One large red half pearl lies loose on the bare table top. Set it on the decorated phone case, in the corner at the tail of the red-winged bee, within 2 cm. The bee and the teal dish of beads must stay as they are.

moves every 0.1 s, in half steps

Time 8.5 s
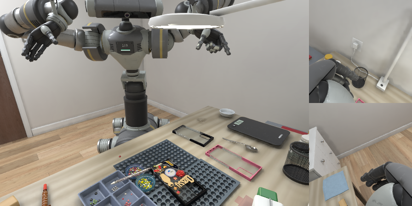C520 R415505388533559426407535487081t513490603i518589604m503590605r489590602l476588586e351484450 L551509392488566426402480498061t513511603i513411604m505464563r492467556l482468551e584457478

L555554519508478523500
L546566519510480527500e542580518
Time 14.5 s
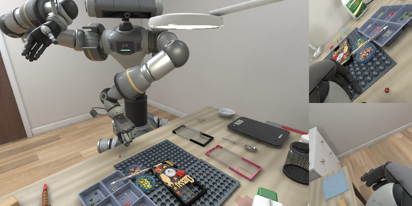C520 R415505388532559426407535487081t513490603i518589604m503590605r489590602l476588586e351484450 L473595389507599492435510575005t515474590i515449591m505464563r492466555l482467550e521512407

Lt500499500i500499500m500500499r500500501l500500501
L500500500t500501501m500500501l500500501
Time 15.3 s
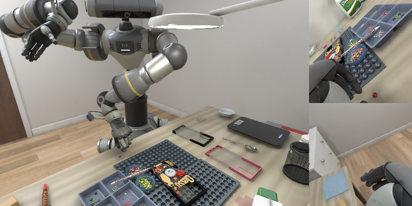C520 R415505388532559426407535487081t513490603i518589604m503590605r489590602l476588586e351484450 L469599385504600495435506576006t515474590i515447591m505463563r492466556l482467550e520514407

L492534474507500507500e508538506
L503524486504500504500e514530506
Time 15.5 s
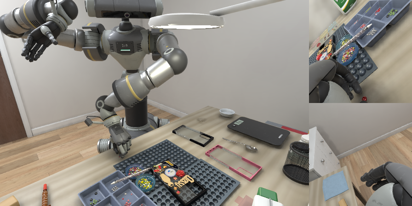C520 R415505387532559426407535487081t513490603i518589604m503590605r489590602l476588586e351484450 L469602382502600498435502576006t515474590i515447591m505463563r492466556l482467550e520519408

L507516496
L506512497
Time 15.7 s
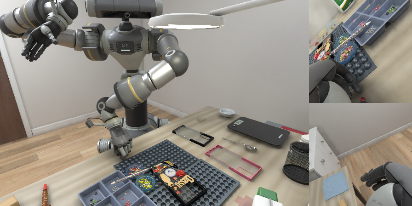C520 R415505388532559426407535487081t513490603i518589604m503590605r489590602l476588586e351484450 L469603382501600499435502576006t515474590i515447591m505463563r492466556l482467550e521520408

hold
L503508500t500500501
hold
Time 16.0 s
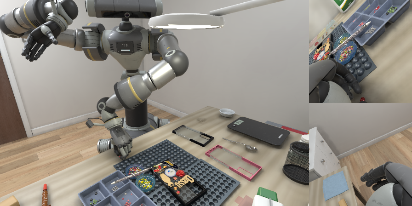C520 R415505388532559426407535487081t513490603i518589604m503590605r489590602l476588586e351484450 L469603382501600498435502576006t515474589i515448591m505463563r492466556l482467550e522521408

Li499500502
Lt500499500i500501500
L500502500t500496499i500503499m500500497r500500498l501500498
L497498500i500502499
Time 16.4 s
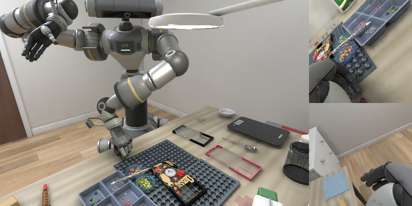C520 R415505388532559426407535487081t513490603i518589604m503590605r489590602l476588586e351485450 L469603382501600498435502576004t515473589i515449590m505463562r492466555l482467550e522521408

L497498500t500498500i500501500m500500497r500500497
L499500501m500500497l500500498
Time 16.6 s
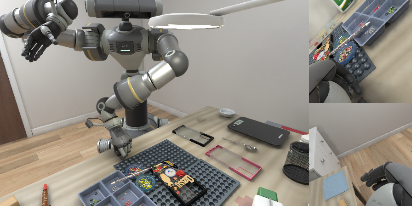C520 R415505387532559426407535487081t513490603i518589604m503590605r489590602l476588586e351485450 L469603382501600499435502576001t515471589i515450590m505463560r492466554l482467548e521521408

Lt500502502i500500502m500500503r500500502l500500502
L500502500t500498501i500503501
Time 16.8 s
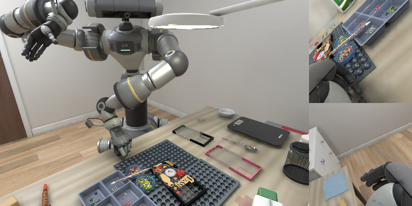C520 R415505388532559426407535487081t513490603i518589604m503590605r489590602l476588586e351484450 L469603382501600499435502576002t515471589i515450591m505463559r492466553l482467548e521521408

Lt500496501
Li500504501
